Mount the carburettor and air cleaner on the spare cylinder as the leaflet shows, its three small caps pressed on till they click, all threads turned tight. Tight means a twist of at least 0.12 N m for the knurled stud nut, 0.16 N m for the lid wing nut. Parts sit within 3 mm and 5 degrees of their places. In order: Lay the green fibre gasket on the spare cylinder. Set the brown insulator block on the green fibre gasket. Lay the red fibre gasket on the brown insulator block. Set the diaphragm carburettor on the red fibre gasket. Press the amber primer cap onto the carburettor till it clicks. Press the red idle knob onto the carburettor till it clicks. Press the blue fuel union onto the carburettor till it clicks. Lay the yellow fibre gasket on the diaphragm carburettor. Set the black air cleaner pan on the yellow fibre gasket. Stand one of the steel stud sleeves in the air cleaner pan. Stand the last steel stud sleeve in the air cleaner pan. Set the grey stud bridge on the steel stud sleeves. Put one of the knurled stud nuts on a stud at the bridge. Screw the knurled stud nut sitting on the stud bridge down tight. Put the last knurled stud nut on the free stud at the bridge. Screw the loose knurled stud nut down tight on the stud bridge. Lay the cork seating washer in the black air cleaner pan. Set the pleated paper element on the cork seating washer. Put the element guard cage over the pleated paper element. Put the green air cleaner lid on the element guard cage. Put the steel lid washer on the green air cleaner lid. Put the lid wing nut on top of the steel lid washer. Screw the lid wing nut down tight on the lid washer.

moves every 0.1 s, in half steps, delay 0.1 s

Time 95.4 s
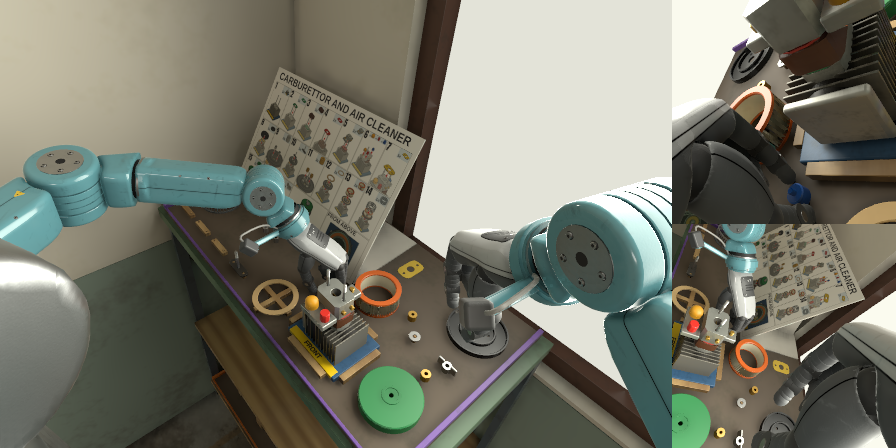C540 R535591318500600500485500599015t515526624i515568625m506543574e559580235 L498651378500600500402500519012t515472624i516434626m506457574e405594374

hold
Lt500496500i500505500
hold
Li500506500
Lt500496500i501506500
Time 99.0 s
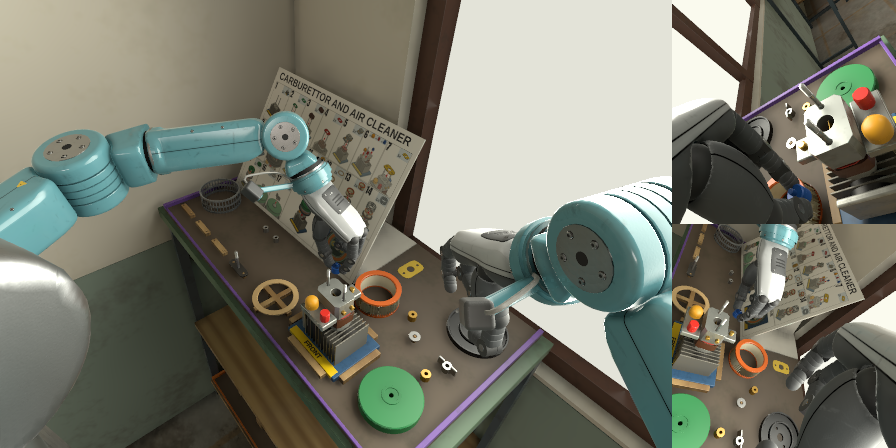C540 R535591318500600500485500599032t516515609i516580612m506543574e559580235 L505624366500600499415500552003t515467624i516442625m507455563e417584368

Rt500505499i500497501m500500499 L519504469500522500500
Rt500501499i500498497m500500501 L510508484500514500500
Rt500503499i500497499m500501500
Rt501507499i501493498m500500497
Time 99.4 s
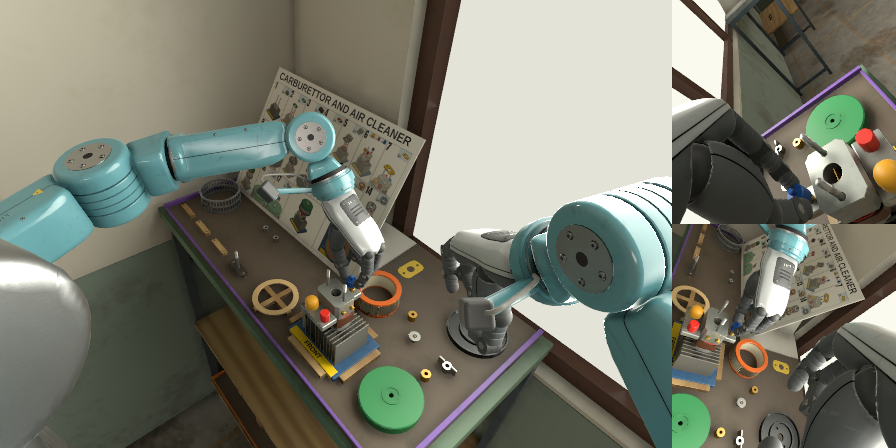C540 R535591318500600500485500599027t516518607i516577610m506543574e559580235 L510623359499600499424500565003t515467624i516442625m507455563e426585363

Rt500499500i500501499m500500501
Ri500502499m500500501
L500504500498500498500
L500506500493500497500
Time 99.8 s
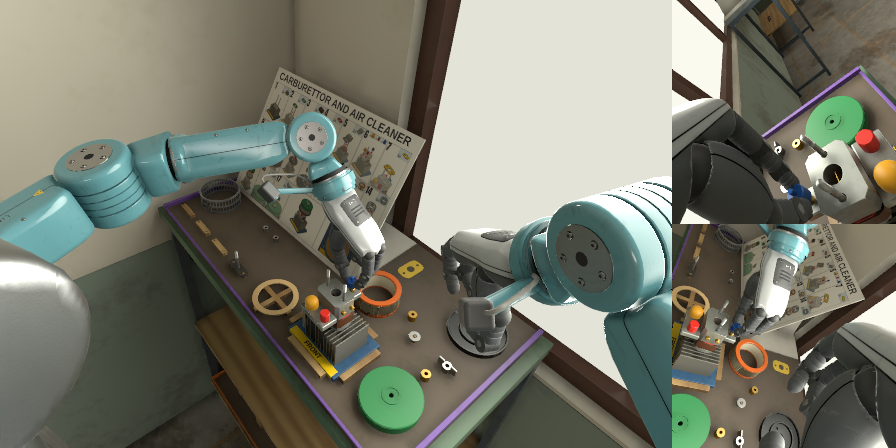C540 R535591318500600500484500599026t516519607i516576608m506543574e559580235 L510623358499600499425500566003t515467624i516442625m507455563e426585363

L500508500
L500508502
L500508500
L500508500
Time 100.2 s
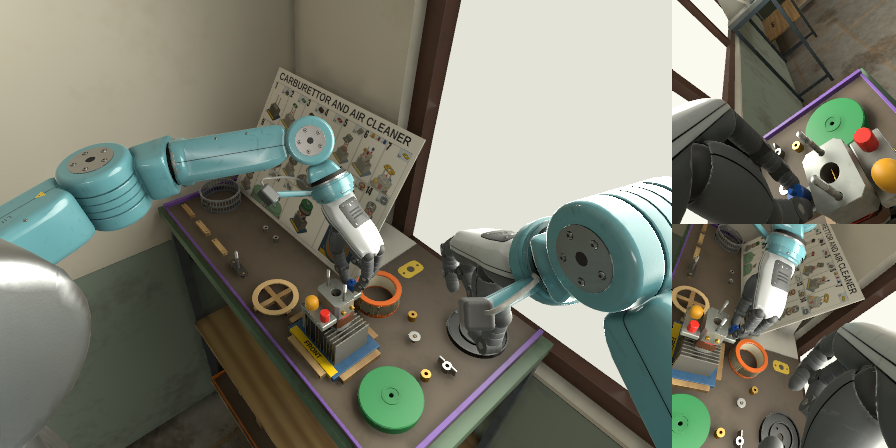C540 R535591318500600500484500599029t516517607i516577608m506544574e559580235 L510624358501600496425503566003t515467624i516442625m507455563e425587364

hold
hold
L500500500
hold
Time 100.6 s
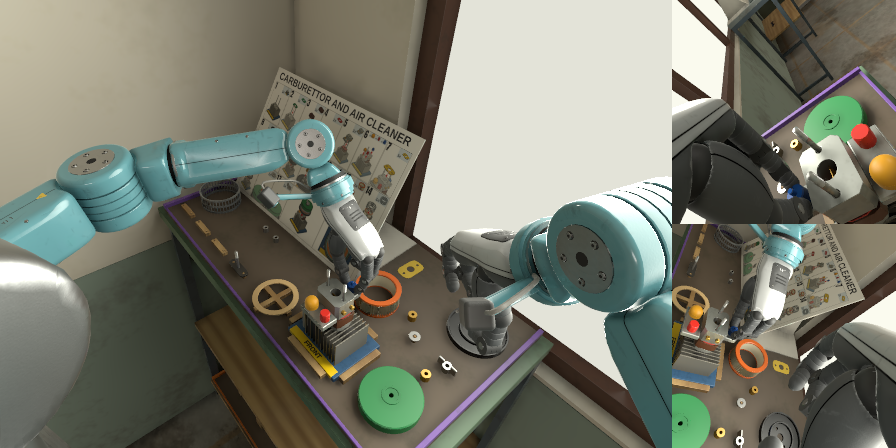C540 R535591318500600500485500599029t516517607i516577608m506544574e559580235 L510625358501600496425503566003t515467624i516442626m507455563e425587364

Lt503478492i504521491
Lt504469486i506530484
Lt505467485i507532483
L500506500
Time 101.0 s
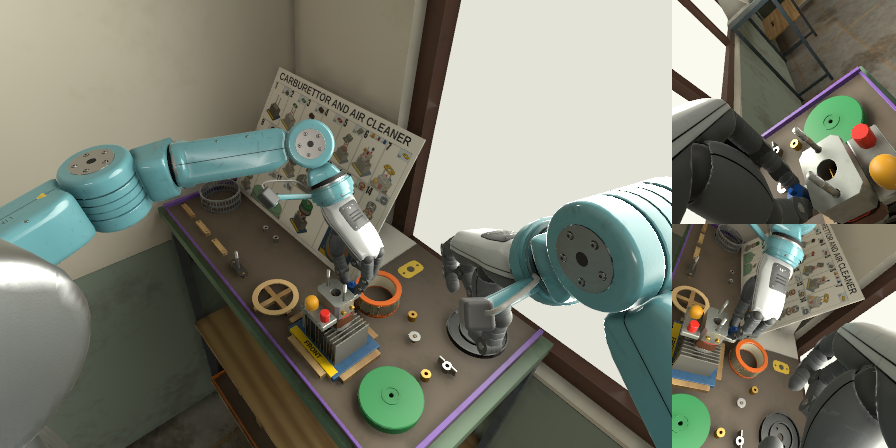C540 R535591318500600500485500599029t516517607i516577608m506544574e559580235 L510625358501600496425503566003t516466624i516442625m507455563e425587364

L500510500500500498500
L500512500
L500518500
L500522500
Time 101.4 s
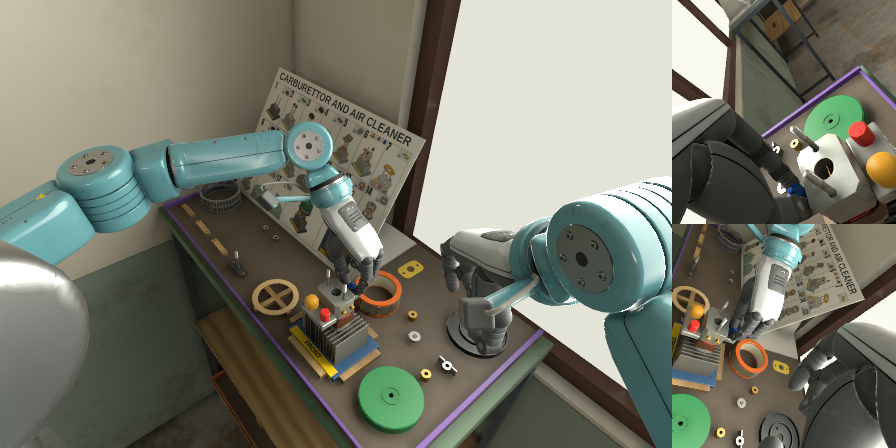C540 R535591318500600500484500599029t516517607i516577608m506544574e559580235 L510626358502600496425504566002t516466624i516443625m507455563e425588365

L500524500
L500524500
Lt504468485i507533482
L500516500
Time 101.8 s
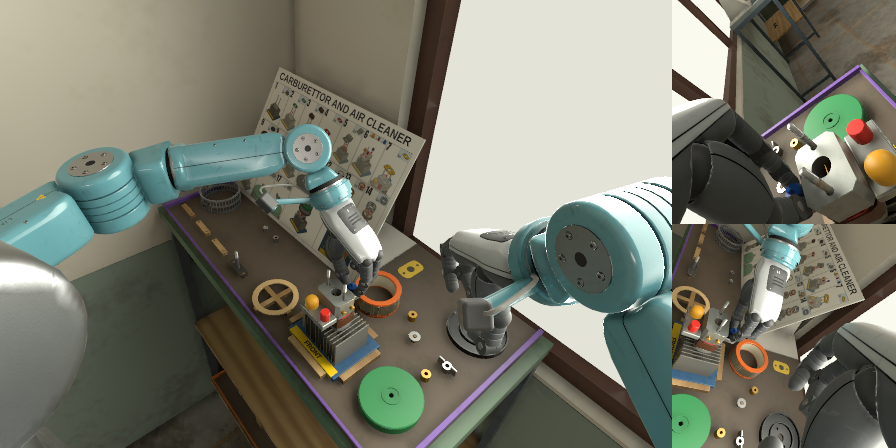C540 R535591317500600500484500599029t516517607i516577608m506544574e559580235 L510627358502600495425505565002t516466624i516443625m507455563e424589365

L500508500
L500502500
L500498500
L500492500
